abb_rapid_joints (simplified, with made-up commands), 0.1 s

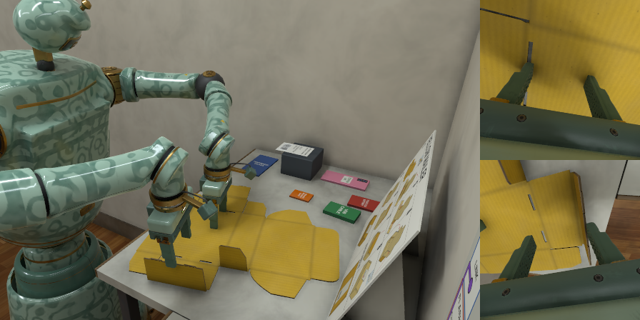R joints 110 41 -97 102 125 -93 85, 527 -155 865, -1 14 -99, 5 -99 -14, 70. L joints 107 20 -106 92 118 -89 101, 529 68 795, 0 0 -100, 6 -100 0, 70. Torso joints 200. Base. Camera 814 -658 1335, -27 86 -43, 95 30 1
T_ROB_R: MoveAbsJ [109.5,40.6,-97.4,102.2,125.1,-93.3,85.5], v10, fine, tool0;
T_ROB_R: g_MoveTo 70.2;
T_ROB_L: MoveAbsJ [106.7,19.9,-106.1,91.6,117.6,-88.8,100.8], v10, fine, tool0;
T_ROB_L: g_MoveTo 70.1;
Set_torso [199.7];
Set_base [0.0,0.0,0.0];

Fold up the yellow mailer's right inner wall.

T_ROB_R: MoveAbsJ [107.7,38.2,-96.7,101.1,124.1,-89.7,84.6], v150, fine, tool0;
T_ROB_R: g_MoveTo 70.0;
T_ROB_L: MoveAbsJ [105.2,19.8,-106.2,90.8,116.5,-87.7,99.7], v80, fine, tool0;
T_ROB_L: g_MoveTo 70.0;
Set_torso [198.2];
Set_base [0.0,-0.1,0.0];
